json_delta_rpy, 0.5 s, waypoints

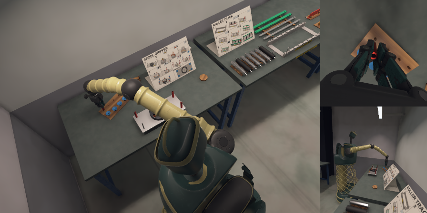R 974 -11 957, 1 0 -100, 54 -84 1, 11. Base. Camera -114 219 2289, 45 -33 -83, -70 -71 -11

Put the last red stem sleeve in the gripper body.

{"arm": {"position": {"x": -170.5, "y": -44.2, "z": 63.6}, "rotation": {"roll": 0.0, "pitch": 0.1, "yaw": 0.0}, "grip": 0.00}}
